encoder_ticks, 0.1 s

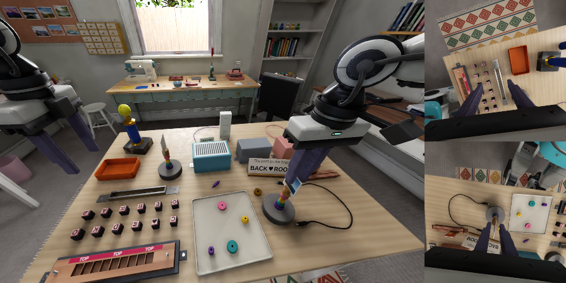R joints -42 142 54 111 -57 77 45, 405 -180 180, 1 0 -100, -22 98 0, 24. L joints 138 71 -118 108 -70 103 -46, 384 373 212, 0 0 -100, 99 14 0, 70. Torso joints 210. Base. Head 6 38. Camera 156 9 473, 78 8 -62, 11 -99 0
1568,3665,2668,3311,1401,2919,2558,24,3620,2853,706,3277,1248,3215,1523,70,210,0,0,2048,2117,2481

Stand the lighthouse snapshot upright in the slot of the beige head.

1586,3666,2685,3290,1424,2954,2546,24,3620,2853,706,3277,1247,3214,1523,70,211,0,0,2048,2117,2481
